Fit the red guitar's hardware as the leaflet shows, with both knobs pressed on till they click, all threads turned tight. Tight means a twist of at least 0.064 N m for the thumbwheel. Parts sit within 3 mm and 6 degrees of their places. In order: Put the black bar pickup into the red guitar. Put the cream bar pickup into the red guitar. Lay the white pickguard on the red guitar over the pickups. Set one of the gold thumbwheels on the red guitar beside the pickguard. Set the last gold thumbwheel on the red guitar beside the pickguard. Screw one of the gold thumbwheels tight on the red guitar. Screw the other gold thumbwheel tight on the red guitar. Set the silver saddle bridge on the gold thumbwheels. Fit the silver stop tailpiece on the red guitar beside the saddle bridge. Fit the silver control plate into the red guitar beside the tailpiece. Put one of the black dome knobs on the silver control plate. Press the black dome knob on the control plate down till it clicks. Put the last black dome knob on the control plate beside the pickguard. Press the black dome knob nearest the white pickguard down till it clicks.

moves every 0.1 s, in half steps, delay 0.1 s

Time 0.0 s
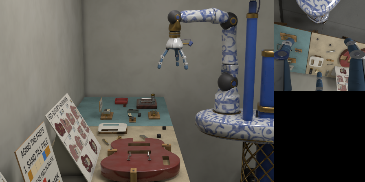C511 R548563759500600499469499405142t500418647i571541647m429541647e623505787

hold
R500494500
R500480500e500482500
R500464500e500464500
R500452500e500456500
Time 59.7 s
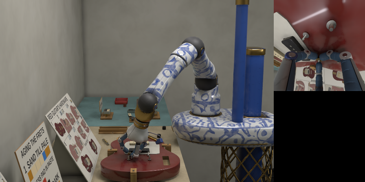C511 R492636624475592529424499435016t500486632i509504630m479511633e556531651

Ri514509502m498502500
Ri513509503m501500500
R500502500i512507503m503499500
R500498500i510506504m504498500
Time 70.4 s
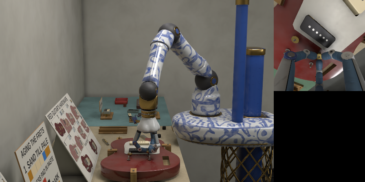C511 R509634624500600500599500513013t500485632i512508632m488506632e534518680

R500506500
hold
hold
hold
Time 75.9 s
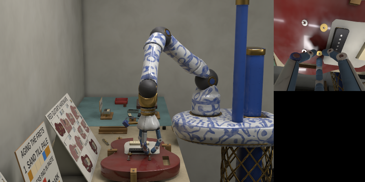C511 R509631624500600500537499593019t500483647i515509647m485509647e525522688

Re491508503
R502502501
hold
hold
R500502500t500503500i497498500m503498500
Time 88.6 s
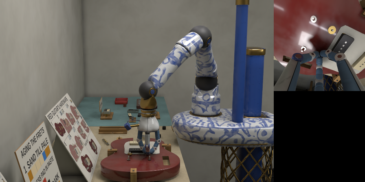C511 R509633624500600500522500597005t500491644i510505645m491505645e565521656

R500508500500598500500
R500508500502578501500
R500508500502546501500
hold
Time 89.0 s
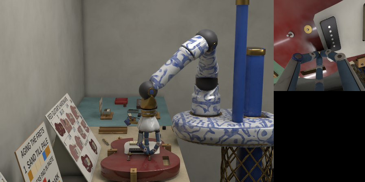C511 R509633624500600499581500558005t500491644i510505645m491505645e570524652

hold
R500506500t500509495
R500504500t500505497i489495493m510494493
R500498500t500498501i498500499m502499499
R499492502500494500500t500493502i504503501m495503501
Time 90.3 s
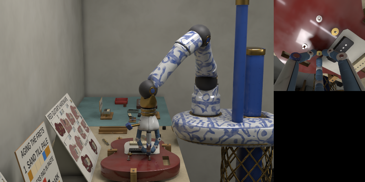C511 R509631624500600500488500599019t500483647i515508647m485508646e564519658

R500500500498386499500
R500500500498384499500
R499500502500384500500
R500498500500386500500e477494516
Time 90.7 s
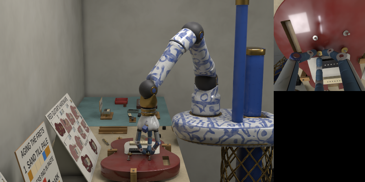C511 R509632624500600500417500556019t500483647i515508647m485508646e557516663

R500498500501384498500
R500500500501384498500
R499500502500386500500
R499498502498386499500
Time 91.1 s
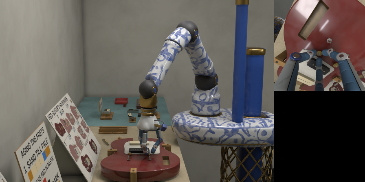C511 R509631624500600500404500473019t500483647i515508647m485508646e552515667

R502498501498384499500
R500500500500384500500
R500500500500386500500
R500500500500388500500
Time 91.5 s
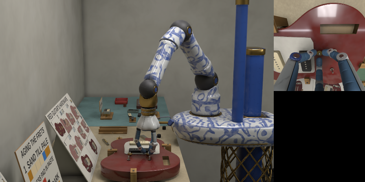C511 R509631624500600500449500414019t500483647i515508647m485508646e546514672

R500498500500384500500
R500498500500384500500
R500500500500384500500
R500500500500384500500e476506518
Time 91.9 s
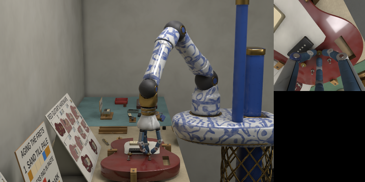C511 R509631624500600500542500409019t500483647i515508647m485508646e540515677

R500500500500386500500
R502498501500386500500
R500498500500386500500
R500500500500386500500
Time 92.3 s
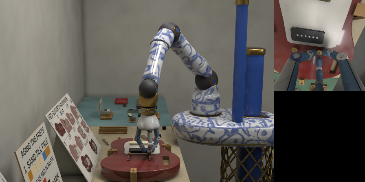C511 R509631624500600500596500472019t500483647i515508647m485508646e534517681

R500500500500384500500
R499500502500384500500
R499498502500386500500
R502498501500390500500
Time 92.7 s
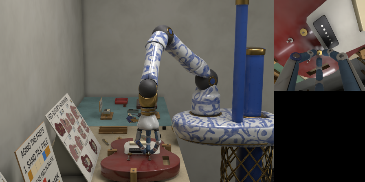C511 R509631624500600500584500555019t500483647i515508647m485508646e527520686

R500500500499404502500
R500502500498426499500
R500508500498458499500
R500514500500486500500
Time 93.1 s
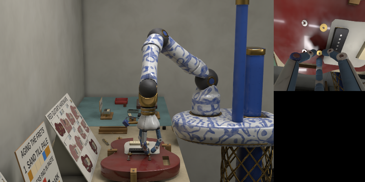C511 R509631624500600500534500594019t500483647i515508647m485508646e522523690

hold
R500502500
hold
hold
R502502501t500503500i498499500m502499500
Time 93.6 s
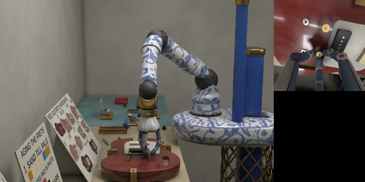C511 R509633624500600500532500595019t500483647i515508647m485508646e521525690

R501504503t500506500i496498500m504498500
R499502502500498500500
R499500502500502500500t500502499i499499500m501500500
R502502501500520500500t500507496i493495496m508496496
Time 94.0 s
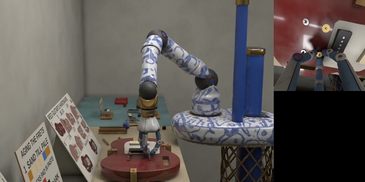C511 R509633624500600500532500595015t500485648i513508647m486507647e521525690

R502502501500542500500t500512493i486491491m515492491
R502502501501574498500t500516491i481489487m519489487
R502502501501604498500t500510495i488494493m511493493
R500504500501616498500i489495494m510494494
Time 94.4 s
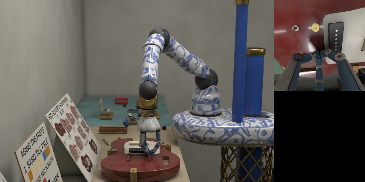C511 R509633625500600500568500574005t500491644i510505645m490505645e523523688

R500504500500618500500t500508496i488494493m511494493e535482473
R500504500500620500500i487493492m513493492
R500506500501622498500t500509495i486493491
R500506500501620498500t500510495i485492491m515492491
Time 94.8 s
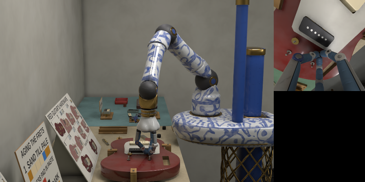C511 R509633624500600499600500495005t500491644i510505645m490505645e530519683

R500506500501620498500
R502506501503620499500
R502506501503620499500
R502506501500620500500
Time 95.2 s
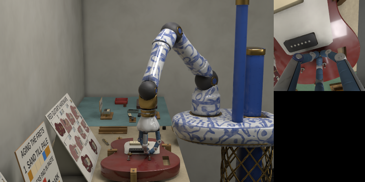C511 R509633624500600500559500419005t500491644i510505645m490506645e536517679

R502506501500620500500
R502506501501620498500
R502506501501620498500
R502506501501622498500
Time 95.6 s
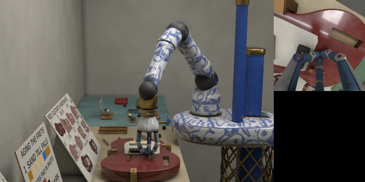C511 R509633624500600499487499401005t500491644i510505645m490506645e542516674

R502506501501620498500
R502506501503620499500e536504468
R502506501502620501500
R502506501502620501500
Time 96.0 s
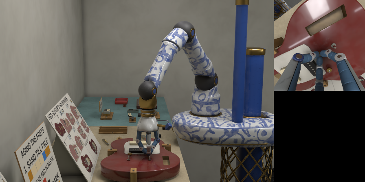C511 R509633624500600500410500457005t500491644i510505645m490506645e549516669

R502506501500622500500
R502508501500620500500
R502508501500620500500
R502508501501618498500
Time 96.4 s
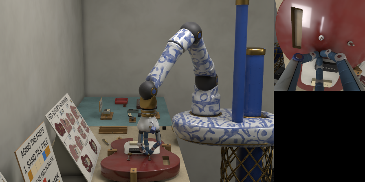C511 R509633624500600499410500544005t500491644i510505645m491506645e555516664

R502508501501620498500
R502508501503620499500t500510494i484492490m515491490
R500508500502618501500
R500508500502600501500
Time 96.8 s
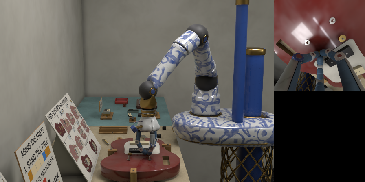C511 R509633624500600499476501597006t500491644i513502645m493508645e561519659

R500508500502578501500
R499508502501546498500
R499508502501518498500
hold
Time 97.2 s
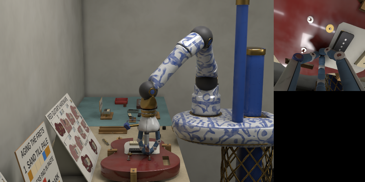C511 R509633624500600499523501597008t500491644i514499645m496512644e565521656

hold
Ri481496490m511487491
Rt500506497i485498493m506489494
Rt500498500i494503498m498494499
Rt500492502i501507501m492498502
Rt500491503i502508502m490498502
R499506502t500491504i502509503m491500503
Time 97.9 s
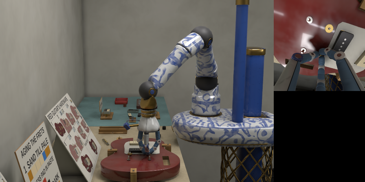C511 R509633624500600499523501597008t500490643i514500645m494510644e565521656

Rt500490505i502507502m493499502
R498502499t500489505i500504501m498499501
R498498499t500488506i499501500m500499500
R498490499t500488505
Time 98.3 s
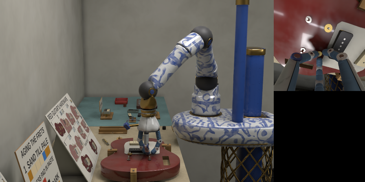C511 R509633625500600500523500597017t500488644i516509647m484509647e565521656

R500478500t500501500i499499500
R502476501t500505498
R500484500
R500492500
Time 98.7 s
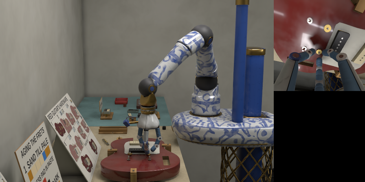C511 R509629624500600500523500597020t500480648i515509647m485509647e566519657

Rt500501499
hold
hold
R498496499500488500500e504500498
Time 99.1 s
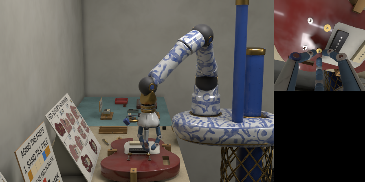C511 R509628624501600500523500597019t500483646i514509647m485509647e566519657

R496492499500468500500
R493494500500436500500
R489498502500404500500
R489500502500388500500i500500499
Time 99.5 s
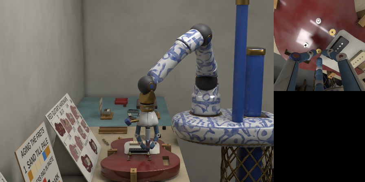C511 R508627624500600500489500599019t500483646i514509647m485509647e565518658

R488500499498384499500
R488498499498384499500
R487500501500382500500
R488500499500384500500
